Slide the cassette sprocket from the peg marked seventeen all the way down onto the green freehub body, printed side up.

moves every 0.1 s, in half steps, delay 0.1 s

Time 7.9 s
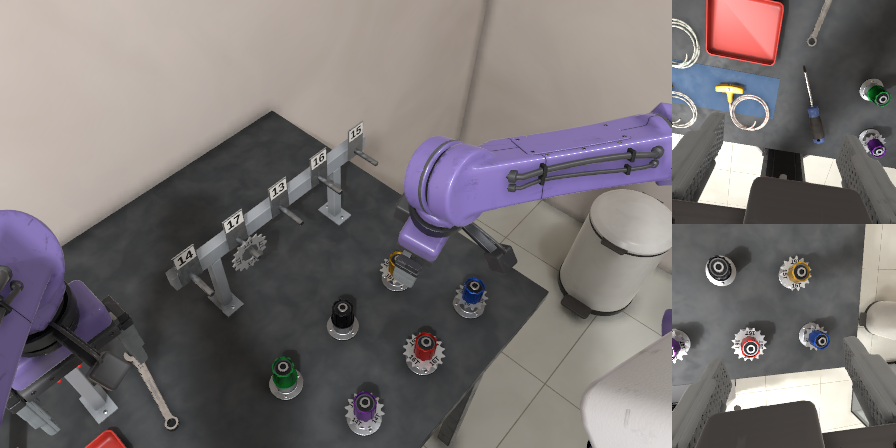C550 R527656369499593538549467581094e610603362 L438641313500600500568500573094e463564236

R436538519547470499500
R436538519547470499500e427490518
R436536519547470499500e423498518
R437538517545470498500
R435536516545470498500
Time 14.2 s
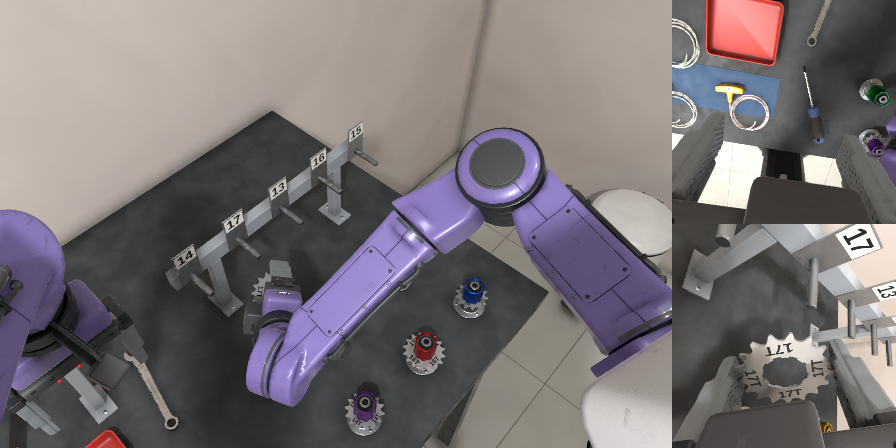C550 R477686371488557581523422558071e547614362 L437641313500600500568500573094e463564236

R511508465459532504500
R511508465459532504500
R509510464459532504500
R508512463459532504500
R509514461459534504500
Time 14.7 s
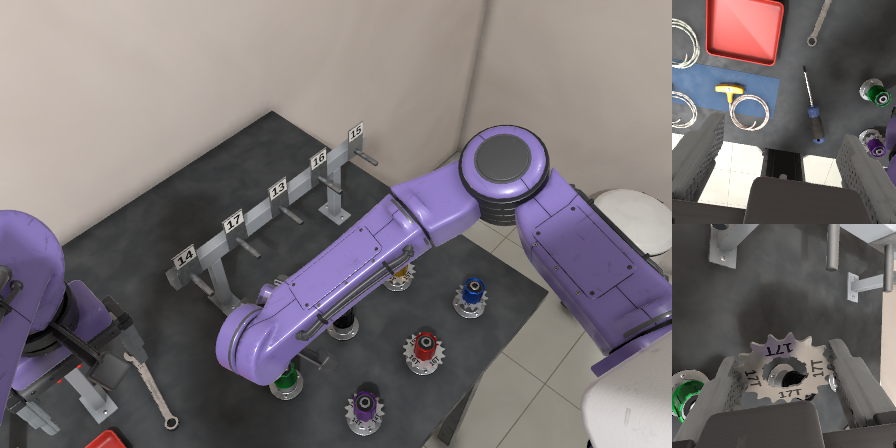C550 R479688363503578563539441571071e548613362 L438641313500600500568500573094e463564236

R509514461457534503500e509508505
R509514461457534503500e506516506
R509516461457532503500
R509516461459532504500
R507516460459532504500
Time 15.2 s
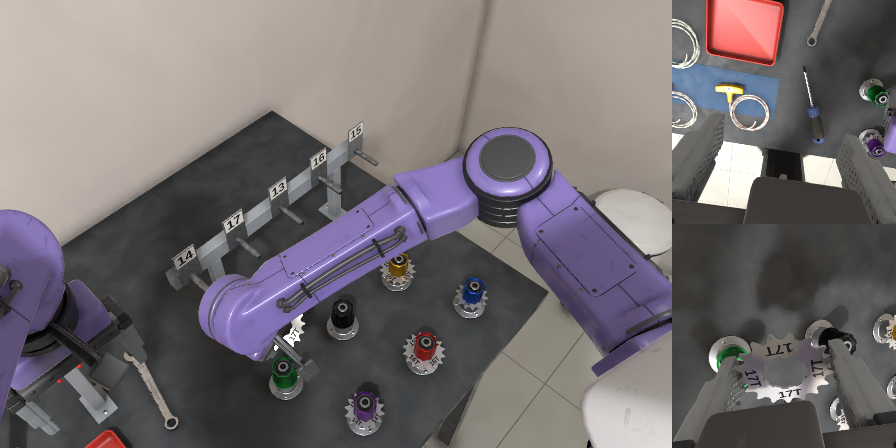C550 R480691356512592536557464574071e549616363 L437641313500600500568500573094e463564236

R507514460459532504500
R505514459459534504500
R504512461459534504500
R505512459459534504500e517526510
R504510461459532504500
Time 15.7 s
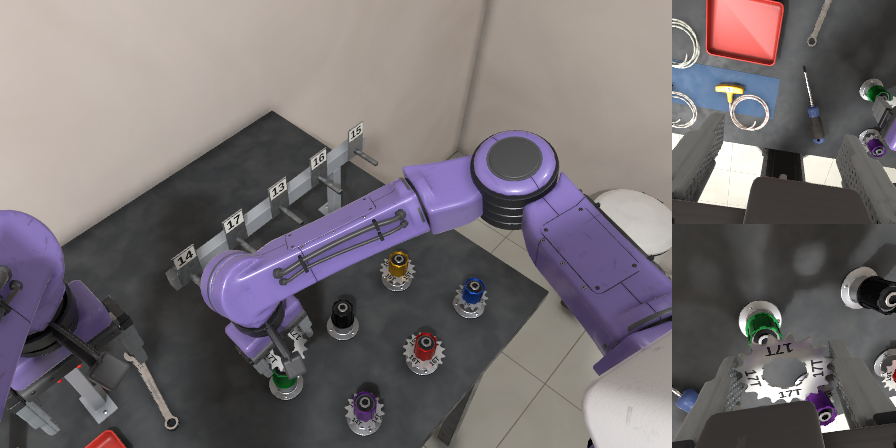C550 R481694348514599506574485566071e552618364 L437641313500600500568500573094e463564236

R503510463461530503500
R502508469468524503500
R501506478476518502500
hold
hold
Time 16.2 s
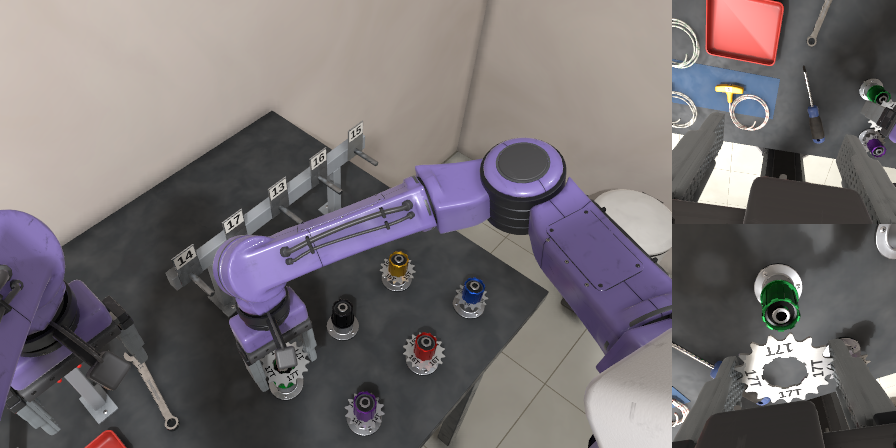C550 R482695342512598483584499555071e556622366 L437641313500600500568500573094e463564236

hold
hold
R498508503
R497520510
R495536516500502500500
R492548521e493530496
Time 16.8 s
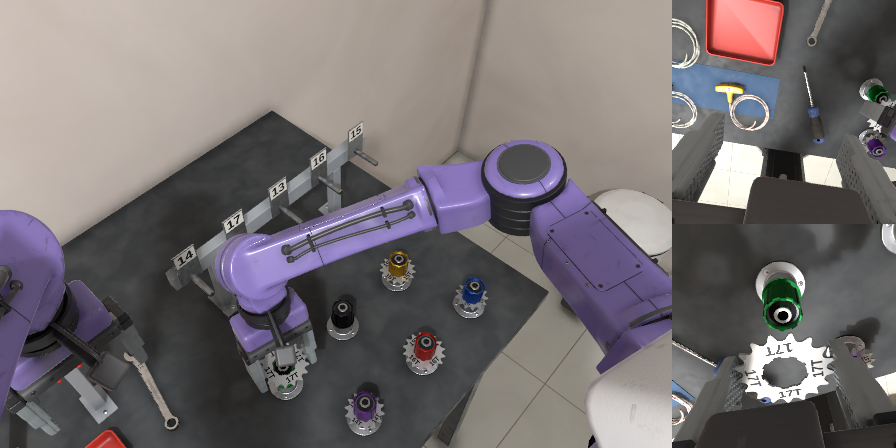C550 R481697343512598482584500555071e555624366 L438641313500600500568500573094e463564236

R491552523e491536495
R491548520502502501500
R495538513
R498526508
R500516504502498501500
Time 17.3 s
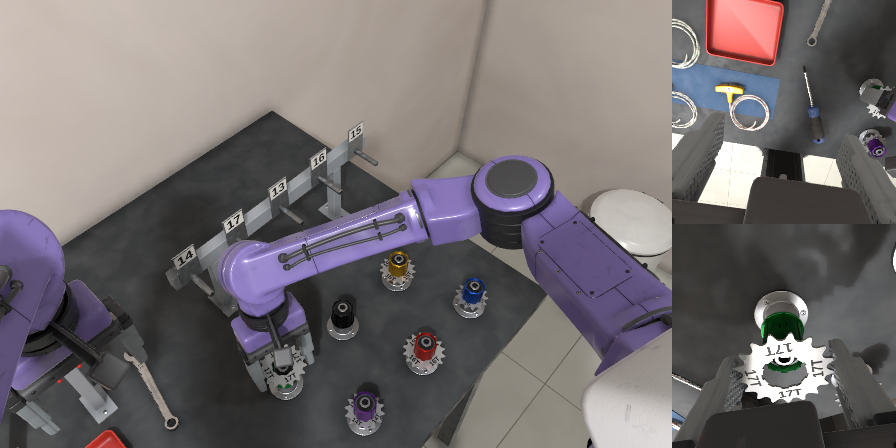C550 R480706346511598482585500553071e554629365 L437641313500600500568500573094e463564236

R499510502
R500508500500500500500
R500506500500504500500
R501506498
R501504498500500500500
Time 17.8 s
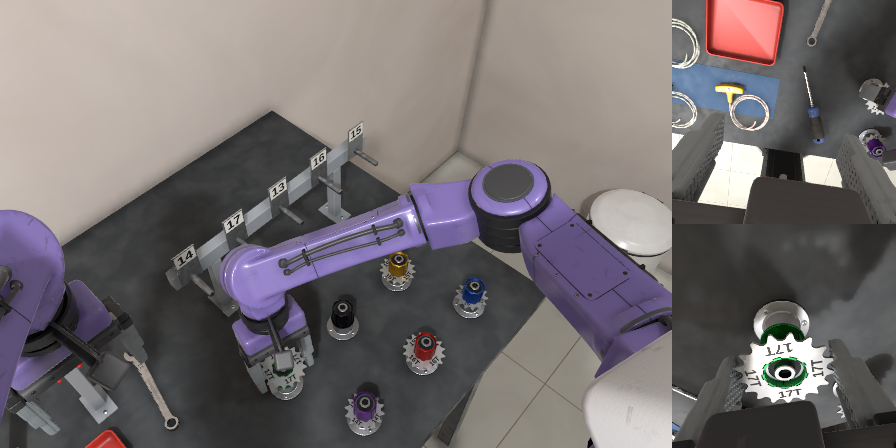C550 R480708347511598483585500553071e554630365 L437641313500600500568500573094e463564236

R501502498
hold
hold
hold
R501506498
R501512498
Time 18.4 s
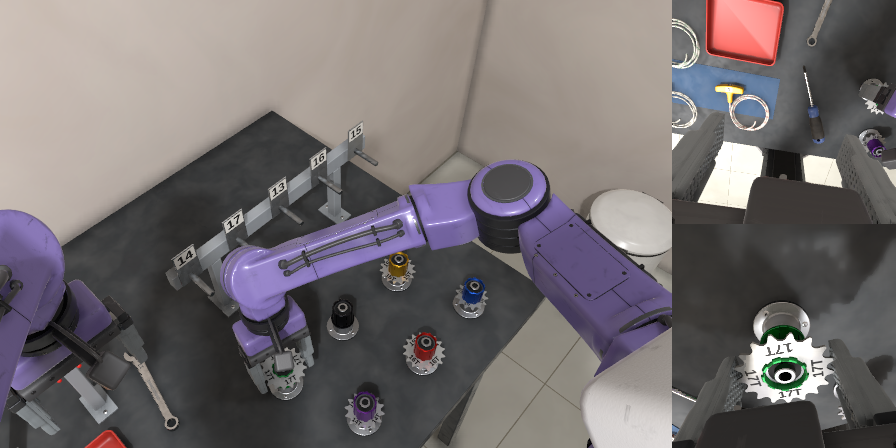C550 R480709347511598483585500553071e554630365 L437641313500600500568500573094e463564236

R501524498
R501532498
R501536498
R501534498
R501526498e498520496
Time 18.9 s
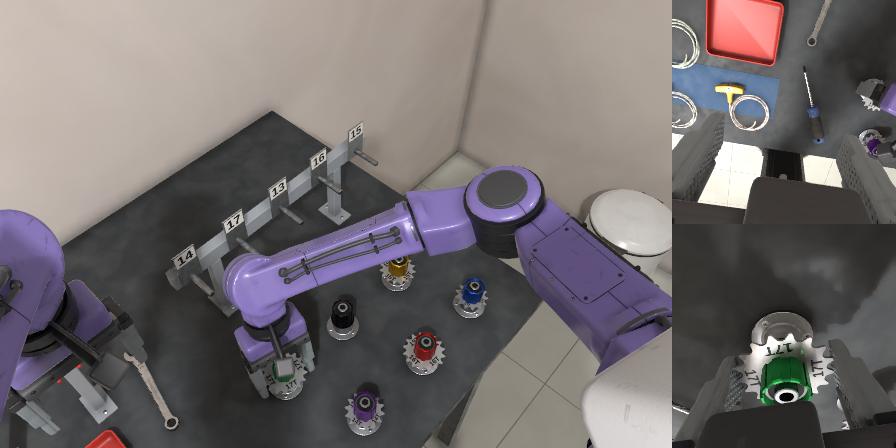C550 R480714347511598483584500554071e553632364 L437641313500600500568500573094e463564236

R501518498
hold
hold
hold
hold
R501504498500500500522
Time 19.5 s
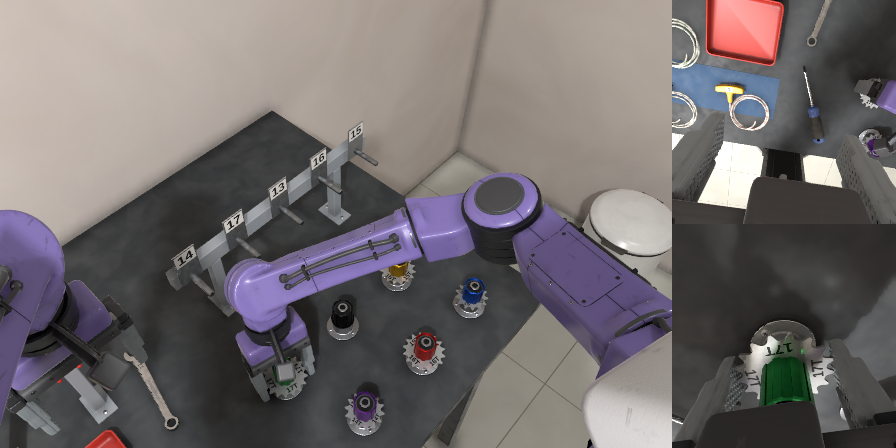C550 R480716347511598483584500554071e552634364 L437641313500600500568500573094e463564236

hold
hold
hold
R500494500
R500484500
R500462500
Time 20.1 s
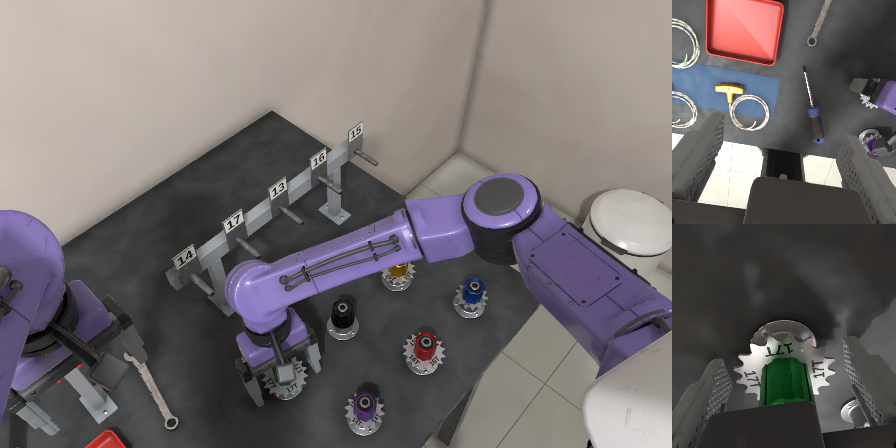C550 R480716347511598483584500554093e552634364 L437641313500600500568500573094e463564236

R502438501
R506414501e518458513
R514400504e526452515
R525394505e534448517
R534394506e546448517
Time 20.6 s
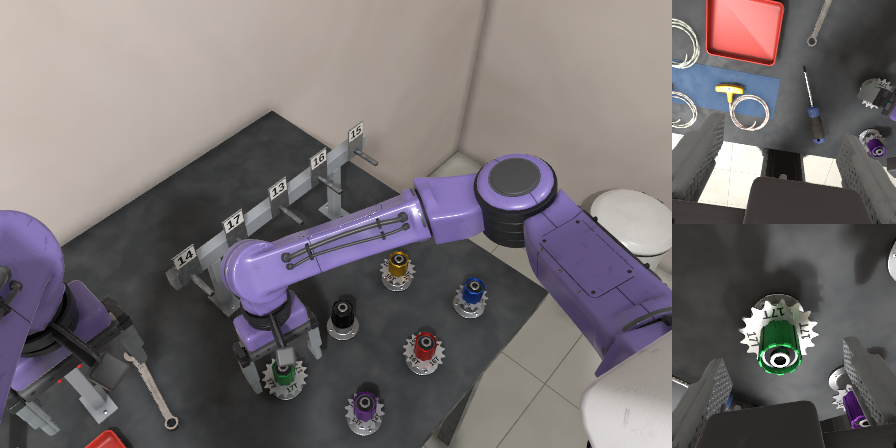C550 R481703347511598483585500553093e555628365 L437641313500600500568500573094e463564236

R537408508
R532430505
R523456504
R512476503
hold
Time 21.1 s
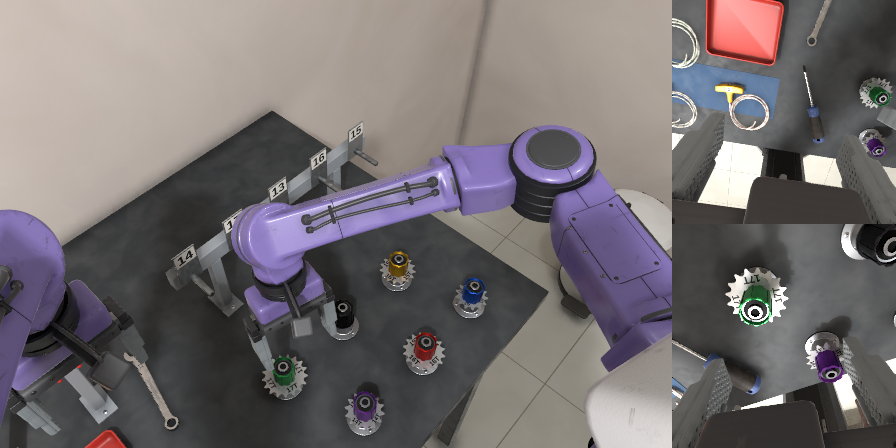C550 R487687348510598483584500554093e563619368 L438641313500600500568500573094e463564236

hold
hold
hold
hold
hold
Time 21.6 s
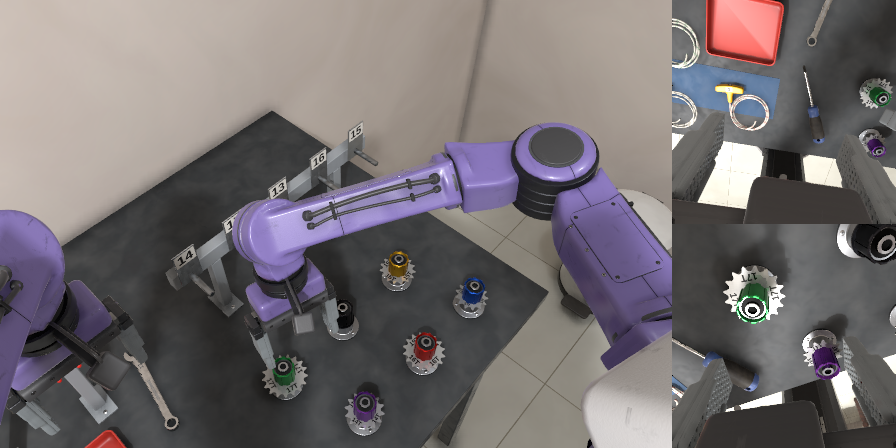C550 R487687348511598483584500554093e563618368 L438641313500600500568500573094e463564236

hold
hold
hold
hold
hold
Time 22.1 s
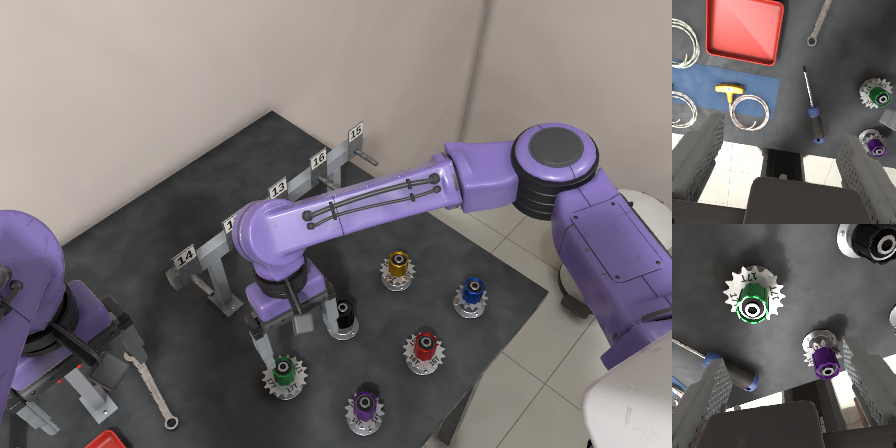C550 R487687348511598483584500554093e563619368 L437641313500600500568500573094e463564236

done
